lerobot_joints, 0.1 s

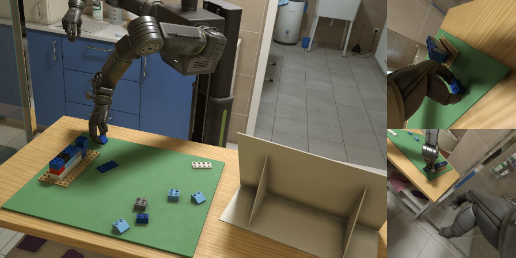R joints 109 77 -92 120 108 -66 -9, 439 -243 267, 0 0 -100, 61 79 0, 53, tips 13 6 104, 20 72 106, 6 72 105, -8 34 55, -18 33 50. L joints 108 17 -141 107 72 -76 130, 479 181 26, -18 19 -97, -74 -68 0, 29, tips 13 -17 105, 20 -59 106, 5 -59 106, -8 -34 56, -17 -33 50. Torso joints 705. Base. Camera 863 1365 742, -48 -74 -47, -86 50 9
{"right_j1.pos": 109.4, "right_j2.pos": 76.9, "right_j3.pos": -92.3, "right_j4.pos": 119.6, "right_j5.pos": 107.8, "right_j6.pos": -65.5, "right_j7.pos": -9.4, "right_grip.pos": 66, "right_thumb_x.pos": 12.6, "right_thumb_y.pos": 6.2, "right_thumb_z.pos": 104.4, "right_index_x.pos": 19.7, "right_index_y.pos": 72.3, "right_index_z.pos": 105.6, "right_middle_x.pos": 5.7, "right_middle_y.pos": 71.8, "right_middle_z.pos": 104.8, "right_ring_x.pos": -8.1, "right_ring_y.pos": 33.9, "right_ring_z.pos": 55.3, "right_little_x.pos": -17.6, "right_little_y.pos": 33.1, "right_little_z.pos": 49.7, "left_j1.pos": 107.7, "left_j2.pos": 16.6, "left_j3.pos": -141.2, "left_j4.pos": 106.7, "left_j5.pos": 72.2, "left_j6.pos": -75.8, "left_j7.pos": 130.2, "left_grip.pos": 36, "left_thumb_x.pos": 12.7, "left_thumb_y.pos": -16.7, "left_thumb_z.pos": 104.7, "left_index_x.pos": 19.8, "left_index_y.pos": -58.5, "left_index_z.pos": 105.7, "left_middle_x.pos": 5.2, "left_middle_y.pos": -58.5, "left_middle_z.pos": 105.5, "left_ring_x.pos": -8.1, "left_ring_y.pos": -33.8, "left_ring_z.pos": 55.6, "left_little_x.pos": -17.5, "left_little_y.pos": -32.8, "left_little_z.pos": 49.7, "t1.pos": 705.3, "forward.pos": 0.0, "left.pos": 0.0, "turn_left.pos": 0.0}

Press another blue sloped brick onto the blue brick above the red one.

{"right_j1.pos": 109.4, "right_j2.pos": 76.9, "right_j3.pos": -92.3, "right_j4.pos": 119.6, "right_j5.pos": 107.8, "right_j6.pos": -65.5, "right_j7.pos": -9.4, "right_grip.pos": 66, "right_thumb_x.pos": 12.6, "right_thumb_y.pos": 6.0, "right_thumb_z.pos": 104.4, "right_index_x.pos": 19.6, "right_index_y.pos": 72.4, "right_index_z.pos": 105.6, "right_middle_x.pos": 5.7, "right_middle_y.pos": 72.3, "right_middle_z.pos": 104.8, "right_ring_x.pos": -8.1, "right_ring_y.pos": 33.8, "right_ring_z.pos": 54.9, "right_little_x.pos": -17.4, "right_little_y.pos": 33.1, "right_little_z.pos": 49.9, "left_j1.pos": 107.7, "left_j2.pos": 16.6, "left_j3.pos": -141.2, "left_j4.pos": 106.7, "left_j5.pos": 72.3, "left_j6.pos": -75.8, "left_j7.pos": 130.2, "left_grip.pos": 18, "left_thumb_x.pos": 12.7, "left_thumb_y.pos": -25.7, "left_thumb_z.pos": 103.7, "left_index_x.pos": 19.8, "left_index_y.pos": -54.5, "left_index_z.pos": 104.7, "left_middle_x.pos": 5.2, "left_middle_y.pos": -54.5, "left_middle_z.pos": 104.5, "left_ring_x.pos": -8.1, "left_ring_y.pos": -33.8, "left_ring_z.pos": 54.6, "left_little_x.pos": -17.3, "left_little_y.pos": -32.9, "left_little_z.pos": 49.8, "t1.pos": 705.3, "forward.pos": 0.0, "left.pos": 0.0, "turn_left.pos": 0.0}
